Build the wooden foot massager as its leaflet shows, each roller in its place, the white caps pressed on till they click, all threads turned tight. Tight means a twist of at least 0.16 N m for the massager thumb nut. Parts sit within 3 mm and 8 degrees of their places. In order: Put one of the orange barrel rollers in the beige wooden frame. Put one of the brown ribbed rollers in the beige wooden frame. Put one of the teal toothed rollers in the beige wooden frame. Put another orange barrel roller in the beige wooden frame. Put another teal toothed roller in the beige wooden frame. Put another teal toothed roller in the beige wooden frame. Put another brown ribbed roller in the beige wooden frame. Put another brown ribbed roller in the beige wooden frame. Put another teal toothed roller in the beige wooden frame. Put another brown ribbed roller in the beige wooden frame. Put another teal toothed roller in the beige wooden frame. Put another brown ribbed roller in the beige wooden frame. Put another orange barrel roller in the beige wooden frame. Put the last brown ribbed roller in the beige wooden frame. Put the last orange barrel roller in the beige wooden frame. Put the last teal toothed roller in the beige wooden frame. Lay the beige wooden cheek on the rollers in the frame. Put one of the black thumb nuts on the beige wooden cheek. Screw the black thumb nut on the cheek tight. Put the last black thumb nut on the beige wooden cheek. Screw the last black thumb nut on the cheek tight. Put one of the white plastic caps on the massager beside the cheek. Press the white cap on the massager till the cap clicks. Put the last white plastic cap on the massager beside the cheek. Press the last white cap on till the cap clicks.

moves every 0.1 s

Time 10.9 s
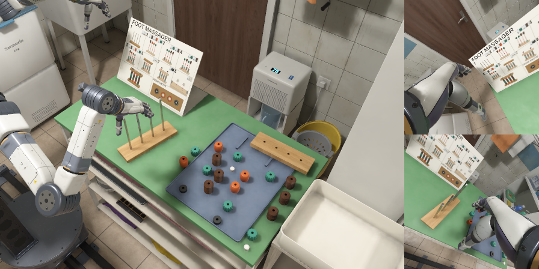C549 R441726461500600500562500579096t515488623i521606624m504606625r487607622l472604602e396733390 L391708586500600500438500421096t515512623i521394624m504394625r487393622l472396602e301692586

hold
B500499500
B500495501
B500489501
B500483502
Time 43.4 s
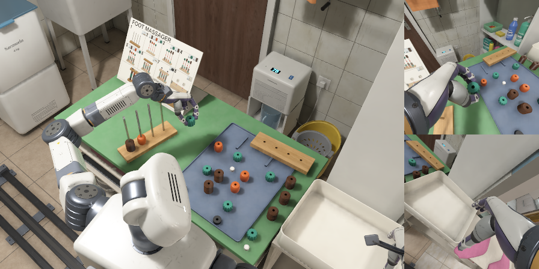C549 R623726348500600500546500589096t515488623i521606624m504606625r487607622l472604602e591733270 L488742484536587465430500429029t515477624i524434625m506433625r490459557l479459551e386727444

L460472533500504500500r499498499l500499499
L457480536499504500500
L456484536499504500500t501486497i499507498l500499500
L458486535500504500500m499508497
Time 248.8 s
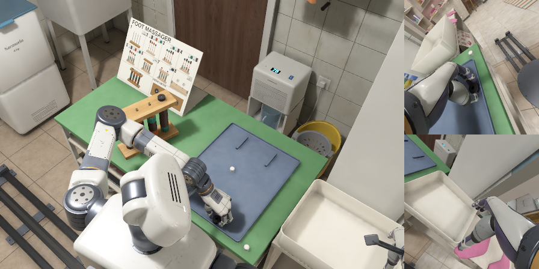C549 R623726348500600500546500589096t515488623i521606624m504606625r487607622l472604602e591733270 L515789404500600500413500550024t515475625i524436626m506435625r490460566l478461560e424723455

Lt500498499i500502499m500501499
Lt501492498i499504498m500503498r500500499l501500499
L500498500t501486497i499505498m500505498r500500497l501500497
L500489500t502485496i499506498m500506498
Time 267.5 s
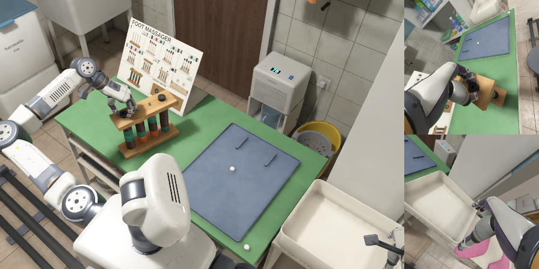C549 R623726348500600500546500589096t515488623i521606624m504606625r487607622l472604602e592733271 L428739484499600501401499515022t516472624i524435625m506435625r490458557l478459551e359707424

L501501500499561500500
L501500500499553500500
L501500500499539500500
L501500500499523501500
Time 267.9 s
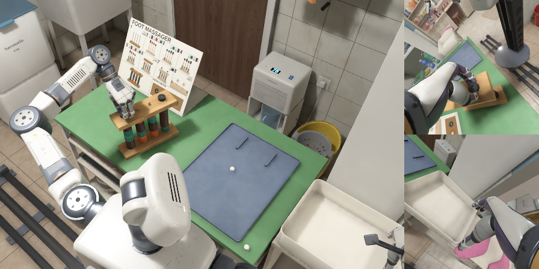C549 R623726348500600500546500589096t515488623i521606624m504606625r487607622l472604602e592733271 L428739484501600500429500571022t515472624i524435625m506435625r490458556l478458551e371705436

L501500499499511501500
hold
hold
hold
Lt499495499i500502500m500502500
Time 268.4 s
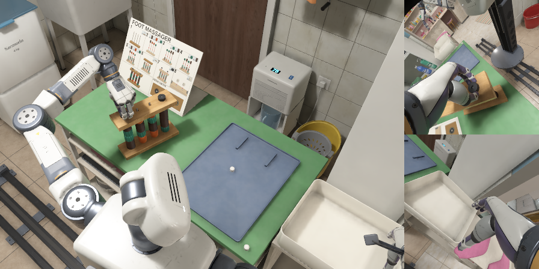C549 R623726348500600500546500589096t515488623i521606624m504606625r487607622l472604602e592733271 L428739484500600500433500574022t515472624i524435625m506435625r490458556l478458551e373705438

L501500500500501501500t501500500i500500501m500501500
L501500500500498501500t500502500i500498500m500498500
L501500500499491500500t500504500i500496500m500496500e495497496
L501500500499474500500i500496499m500495500
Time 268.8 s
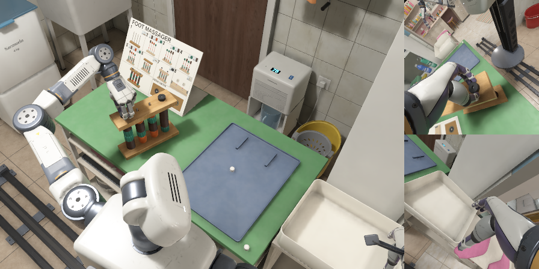C549 R623726348500600500546500589096t515488623i521606624m504606625r487607622l472604602e592733271 L429739484500600500430500572027t516475624i524434626m506433625r490458556l478458551e373705438

L500500499500458500500m500497500
L499500499501448500500i500497500r500501502l500501502
L499499499501446500500m500499500r500501504l500501503
L500499500500446500500l501503504
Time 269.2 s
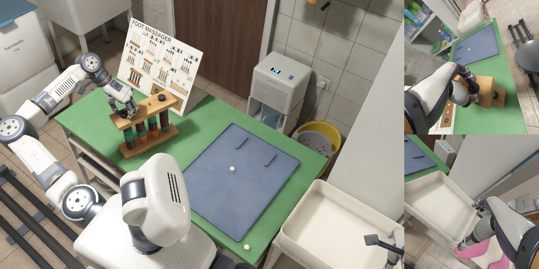C549 R623726348500600500546500589096t515488623i521606624m504606625r487607622l472604602e592733271 L429740484499600500402499518033t515477624i524429626m506430625r490459558l478459552e361707427

L501500500500446500500r500501506l501501505
L501500500501446499500
L500499500501446499500r500500504l500500503
L500499499501446500500r500500502
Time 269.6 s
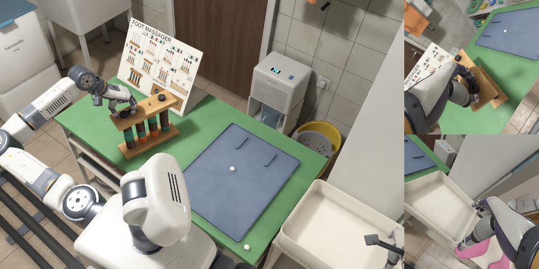C549 R623726348500600500546500589096t515488623i521606624m504606625r487607622l472604602e592733271 L429739484499600499415499448033t515477624i524429626m506429625r490460564l479460557e353710416

L500500500500446500500r500500502l500500502
L501500500501446500500
L501500501501446500500l501500501
L501500500500445500500e518492524
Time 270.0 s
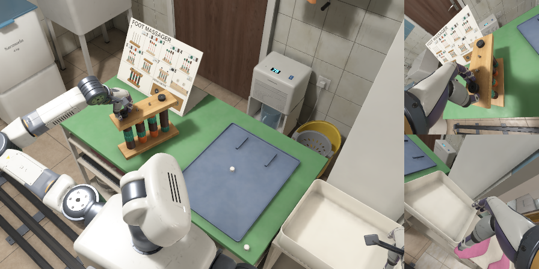C549 R623726348500600500546500589096t515488623i521606624m504606625r487607622l472604602e592733271 L429739484500600500471500404033t515477624i524429626m506429625r490460566l478461559e353709416

L500500500500446500500
L500500500500446501500e530485535
L500501500500447501500
L500499501500457501500
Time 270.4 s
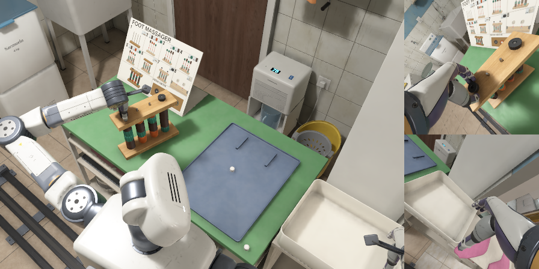C549 R623726348500600500546500589096t515488623i521606624m504606625r487607622l472604602e592733271 L429739484501600500541500409033t515477624i524429626m506429625r490460566l479461559e363705428

L500500500499471501500
L500500500499485501500
hold
hold
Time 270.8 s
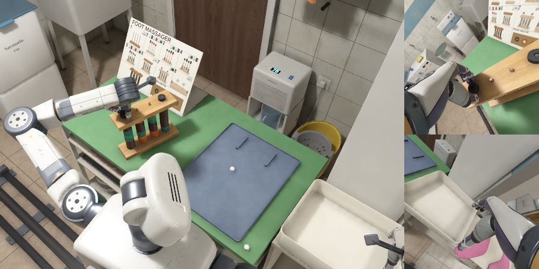C549 R623726348500600500546500589096t515488623i521606624m504606625r487607622l472604602e592733271 L429739484500600501564500423033t515477624i524429626m506429625r490460566l479461559e368703434

hold
L500501499t500495500i500506500m500505500
L499501499499501500500
Lt500495500i500506500m500505500
L499500500500502500500t500496500i500506500m500505500
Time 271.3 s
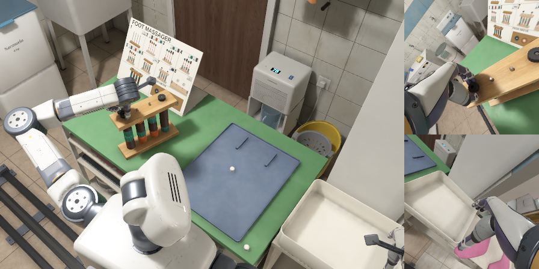C549 R623726348500600500546500589096t515488623i521606624m504606625r487607622l472604602e592733271 L429739484500600500564500423025t516474625i524434626m506433625r490460566l479461559e368703434

Lt499500500i499501500m500505500
L500500500500503500500t500496499i499503499m500501499
L500500499500506500500t500491497i499505498m500502498r500500498l500500498
L500500499500513500500t501489497i499506498m500503498r500500497
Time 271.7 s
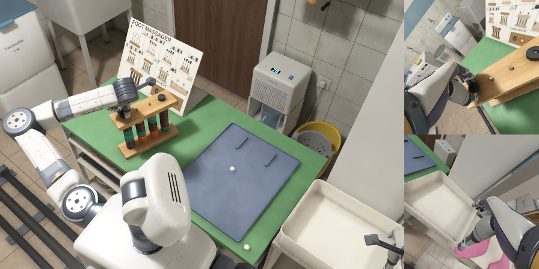C549 R623726348500600500546500589096t515488623i521606624m504606625r487607622l472604602e592733271 L429740484500600500560500420023t516473624i524435626m506434625r490460566l479461559e367704433

L500500500500530500500t500492498i499505499m500503499l501500497
L500500500499548500500r500500497
L500500500500558500500r500500497l501500498
L500500500500560499500l500500498
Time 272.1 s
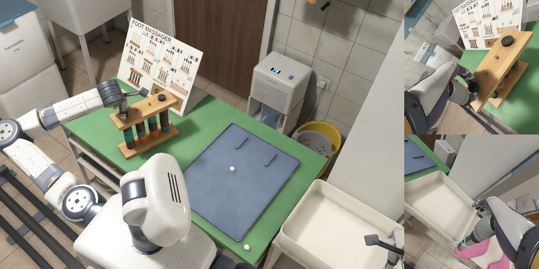C549 R623726348500600500546500589096t515488623i521606624m504606625r487607622l472604602e592733271 L429740484499600499510499400023t516472624i524435626m506435625r490460562l479461556e358707423

L500500500500558499500t500491498i499507498m500504499r500500497l500500498
L500500500500557499500t500489498l500500498
L501500500500556499500r500499497l500499498
L500500499500554499500m500504498l500499498
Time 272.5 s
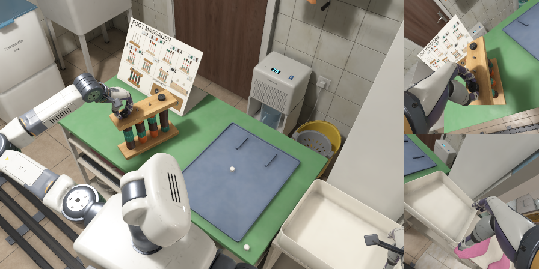C549 R623726348500600500546500589096t515488623i521606624m504606625r487607622l472604602e592733271 L429740484499600499438499422022t515472624i524435626m506435625r490460559l479460553e352710414

L500500500500555499500t501489497r500499498l500499498
L500500500500557499500
L501500500499558499500e521492528
L501500499499560500500r500499499l500499499
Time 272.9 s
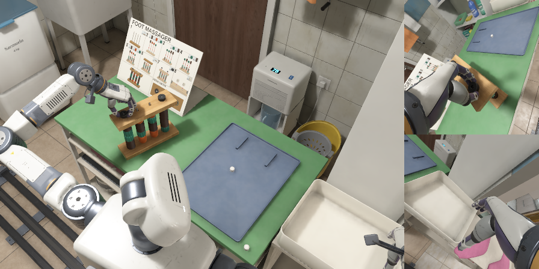C549 R623726348500600500546500589096t515488623i521606624m504606625r487607622l472604602e592733271 L428740484499600499401499485022t515472624i524435626m506435625r490459557l478459552e356708421

L501500499500560500500e533489537
L500500499500560499500
L500499499500552500500r499498499
L500500499499539500500
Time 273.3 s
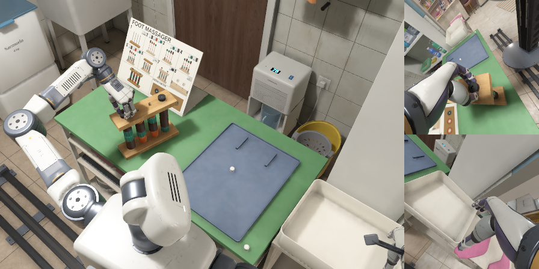C549 R623726348500600500546500589096t515488623i521606624m504606625r487607622l472604602e592733271 L428740484500600500419500559022t515473624i523435626m506435625r490458556l478458551e369705434

L500500499500523501500
L500499499500510501500
L500499499500503501500e503496502
hold
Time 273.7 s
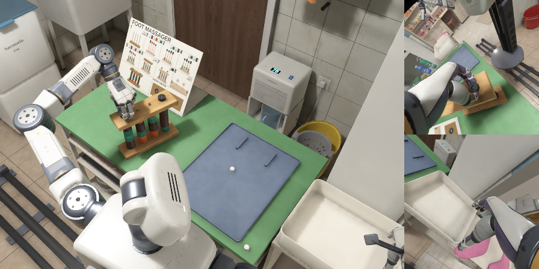C549 R623726348500600500546500589096t515488623i521606624m504606625r487607622l472604602e592733271 L429740484500600499433500574022t516473624i523435626m506435625r490457556l478458551e373704438

hold
hold
L500500499500501500500t500492498i500505499m500502500
Lt500497500i500502500m500501500
L500500499500498500500t500501500i500499500m500499500
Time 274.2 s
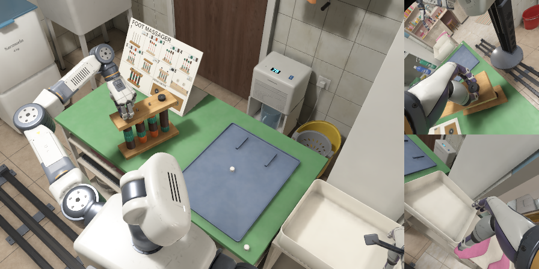C549 R623726348500600500546500589096t515488623i521606624m504606625r487607622l472604602e592733271 L429740484500600499434500575023t516473624i524435626m506435625r490457556l478458551e374704438

L500500499500491500500t500503500i500496500m500497500
L500500499500474500500t500504500i500495500m500495500
L500500499500458501500
L499500500501448500500
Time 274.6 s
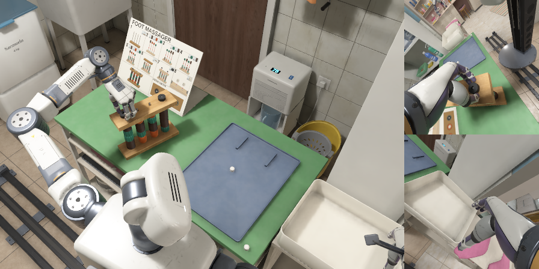C549 R623726348500600500546500589096t515488623i521606624m504606625r487607622l472604602e592733271 L429740484499600499415500552032t515477625i524431626m506431625r490457556l478458551e368705433

L499499500501445500500i500498500r500501502l500501501
L500499500501445500500m500499500r500502506l501502505
L501499500501446500500t500500499r500501504l500501504
L501500500501446499500r500503504l500501503
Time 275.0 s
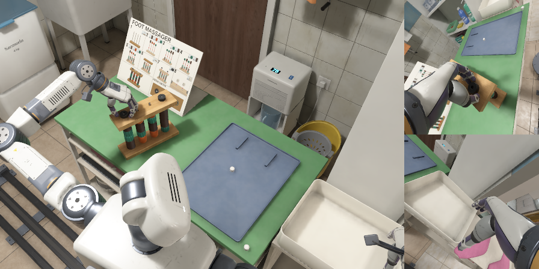C549 R623726348500600500546500589096t515488623i521606624m504606625r487607622l472604602e592733271 L429740484498600499402498481034t515478625i524429626m506430625r490459560l478460554e356708420

L500500500501446499500t500499500r500502504l501502503
L500500500501446500500l501502503
L500499500501446500500
L501500500501446500500r500500502l500500502
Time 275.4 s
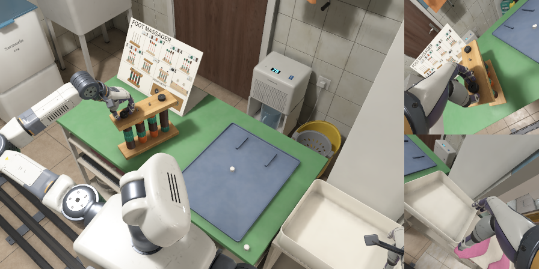C549 R623726348500600500546500589096t515488623i521606624m504606625r487607622l472604602e592733271 L429740484499600499439499421033t515477624i524429626m506429625r490461564l479462558e352710414

L501500501501446500500r500499502
Re500500499 L501500501500446500500e517491525
L501500501500445500500l501499501
L500499501500446501500
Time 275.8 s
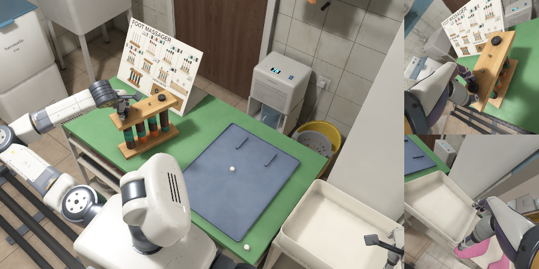C549 R623726348500600500546500589096t515488623i521606624m504606625r487607622l472604602e592733270 L429740484501600500508500400033t516477625i524429626m506429625r490460566l479462559e357707421

L500500500500448501500
L500500500500458501500
L500500500499471502500
L499500500499485501500
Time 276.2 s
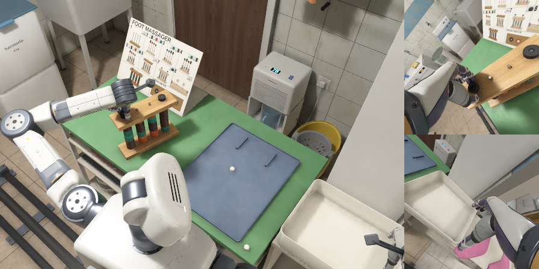C549 R623726348500600500546500589096t515488623i521606624m504606625r487607622l472604602e592733270 L429740484500600500560500420033t516477625i524429626m506429625r490460566l479461560e367704433

L500500499499494501500
hold
hold
L500500500
Lt499495500i500507500m500504501
